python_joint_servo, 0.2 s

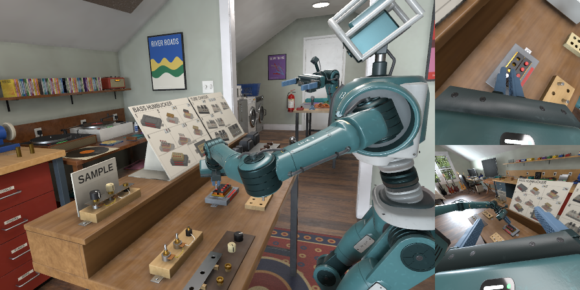R joints 14 50 45 144 -72 74 -3, 314 -231 414, 64 75 -13, 76 -63 13, 110. L joints 66 37 -75 89 -98 54 -18, 553 69 73, 27 -55 -79, -90 -43 0, 8. Torso joints 387. Base. Camera 127 990 458, 40 -89 -23, -92 -40 -5
right.servo_j([0.249, 0.871, 0.789, 2.510, -1.257, 1.299, -0.051])
right.gripper.move(0.110)
left.servo_j([1.156, 0.647, -1.300, 1.561, -1.709, 0.942, -0.317])
left.gripper.move(0.008)
torso.move(0.387)
base.move(0.000, 0.000, 0.000)

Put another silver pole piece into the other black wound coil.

left.servo_j([1.150, 0.645, -1.302, 1.557, -1.711, 0.937, -0.320])
left.gripper.move(0.000)
